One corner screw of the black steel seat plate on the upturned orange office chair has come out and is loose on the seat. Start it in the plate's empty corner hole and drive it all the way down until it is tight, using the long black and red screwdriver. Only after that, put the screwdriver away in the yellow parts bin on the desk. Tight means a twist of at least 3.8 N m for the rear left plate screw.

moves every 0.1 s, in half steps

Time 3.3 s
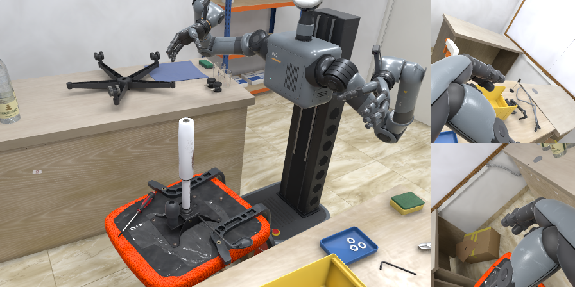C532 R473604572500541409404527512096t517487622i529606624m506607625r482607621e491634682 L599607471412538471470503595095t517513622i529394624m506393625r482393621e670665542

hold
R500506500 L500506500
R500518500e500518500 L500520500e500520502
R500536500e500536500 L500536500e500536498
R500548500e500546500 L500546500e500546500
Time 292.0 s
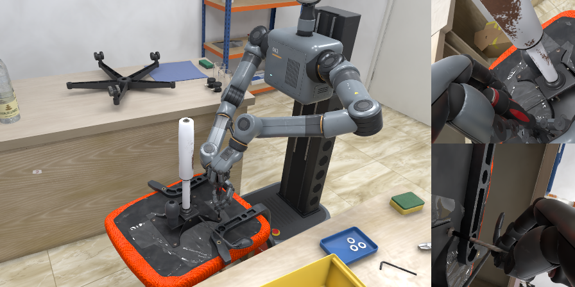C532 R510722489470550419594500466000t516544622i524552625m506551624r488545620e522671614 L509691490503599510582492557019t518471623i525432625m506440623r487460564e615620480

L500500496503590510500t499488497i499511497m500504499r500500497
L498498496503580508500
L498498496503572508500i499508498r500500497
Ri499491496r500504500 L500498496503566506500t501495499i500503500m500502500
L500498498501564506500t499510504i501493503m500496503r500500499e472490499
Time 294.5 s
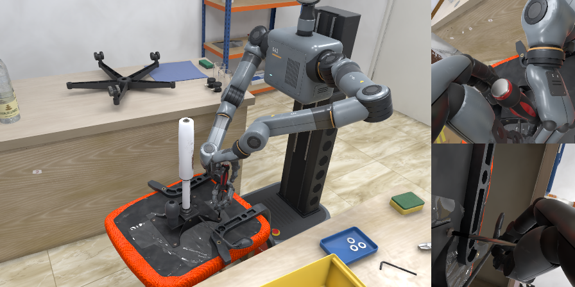C532 R510722489470550419594500466000t516541622i524552625m506552624r487551621e522671614 L512691496497600495592501462049t517487624i527420625m506420624r487460567e617609480

L509500527487496505500
L509500525487496505500
L507500523489496505500e510504501
L504500517492496503500e504504500
L501498508e502502500
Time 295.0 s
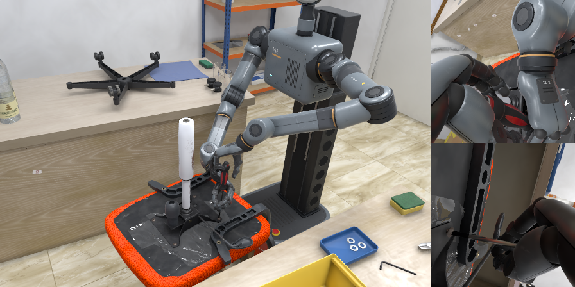C532 R510722489470550419594500466000t516541622i524552625m506552624r487551621e522671615 L513690501494599485594501466049t517487624i527420625m506420624r487460567e620611481

Le500500500
hold
hold
Lt500498500i500501500m500501500
Lt500492500i499507500m500506500
Lt500487500i499512500m500512500
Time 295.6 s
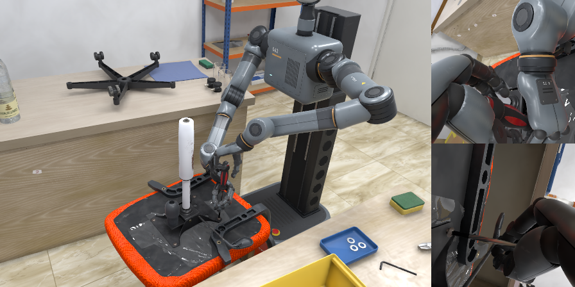C532 R510722489470550419594500466000t516541622i524552625m506552624r487551621e522671614 L513690501494599485594501465041t517482624i526424625m506423624r487460567e620611481

Lt500488500i499512500m500512500
Lt500489500i499512500m500512500
Lt500496500i500502500m500504500
Lt501497499i500501499m500500499r500500499
Lt501490497i500503498m500502498r500500497
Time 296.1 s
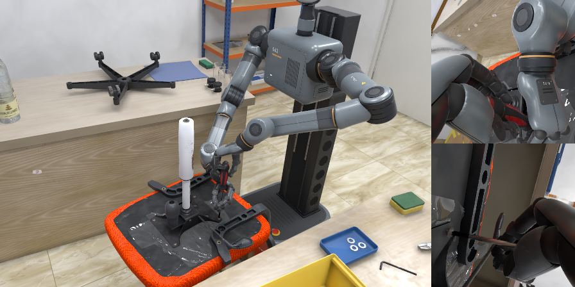C532 R510722489470550419594500466000t516541622i524552625m506552624r487551621e522671614 L513690501494599485594501465024t517474624i525433624m506433624r487460567e620610481

Lt501486495i500506498m500505497
L497500490504508498500m500506498r500500497
L493498475511520493500t501487497i499509499m500508498r500500497
L490498465515526492500i499509498r500500497
L488498464517530492500r500500497e472508497
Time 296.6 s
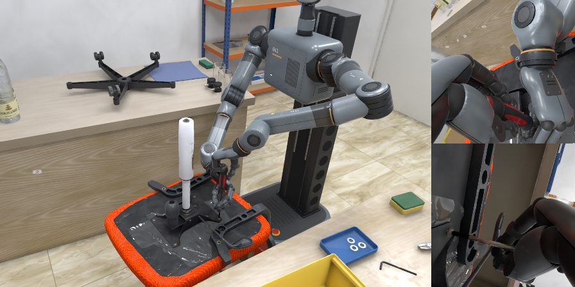C532 R510722489470550419594500466000t516541622i524552625m506552624r487551621e522671614 L512690496496600494588500452021t517472623i525435624m506434624r487460562e616607480

L488500464517532492500t501486496i499507498r500500497e466526498
Ri500497499 L488502466519534492500
L489502471517530494500t499486496m500505498r500499498
L491502477515524496500
L496502485508546499500t495487496r500499498
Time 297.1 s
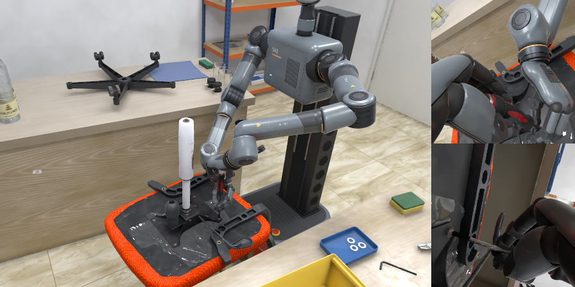C532 R510722489470550419594500466000t516541622i524553625m506552624r487551621e522671614 L509690489501600509571506430020t522471623i525433625m506435624r487459558e607615480

L499502494504584504500
L500502500501608508500t493488496i499509497r500499499e401536521
L498502502501618510500
L498502500501618510500e384514541
Rt501501500 L500500500501616508500t494489497i499509498r500499499
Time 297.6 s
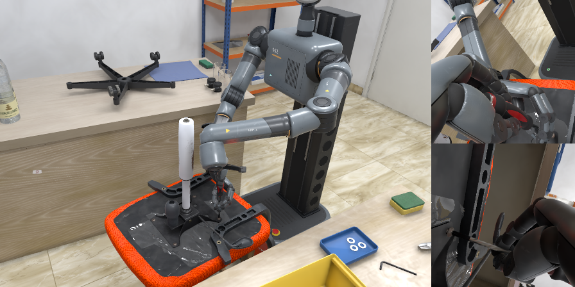C532 R510722489470550419594500465000t516541622i524553625m506552624r487551621e522671615 L509691488500599511479511403020t521471623i525433624m506435624r487458557e582623486

L500498500499586506500t497495499i500504499m500502499
L500498500498540502500t501500500i500500501m500501500r500501500
L502500498t500501500i500499500m500499500r500501501
Rt501502500i500495499 Lt499502500i500499500m500498500
Lt499502500i500499499m500497500
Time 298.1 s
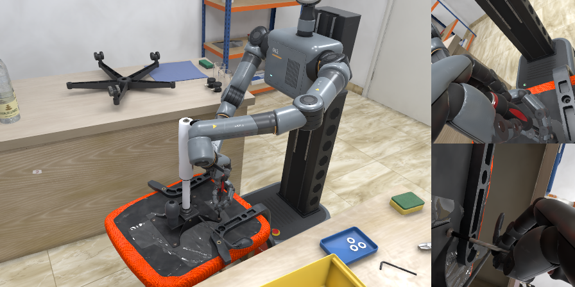C532 R510722488470550419594500466000t517542623i524553626m506552624r487551621e522671615 L509691488501599511453510412025t521474623i526431625m506433624r487458557e573623490

Lt499503500i500497500m500496500
L500500500t498509500i501492500m500490500r500501504
Rt501507498i499493497m500498499 Lt497508500i501494500r500501505
Rt502510497i499492497r500499500 Lt497507500m500494500r500501507
Lt497503500i500499500r500500506
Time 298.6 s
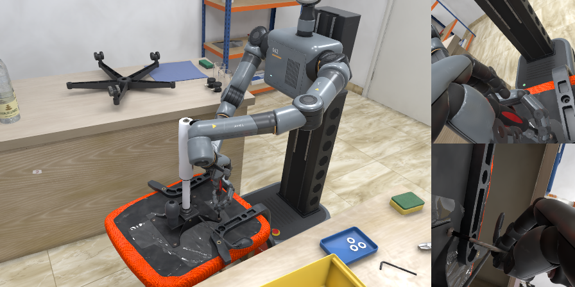C532 R510722489470550419594500465000t516542623i524552625m506551624r487551621e522671615 L509691488501599510453510412042t518482623i526424625m506423624r487460563e573623490

Rm500498499 Li500499500r500500504
Lr500500502
Rr500499500
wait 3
Rr500499500
hold
L502500500
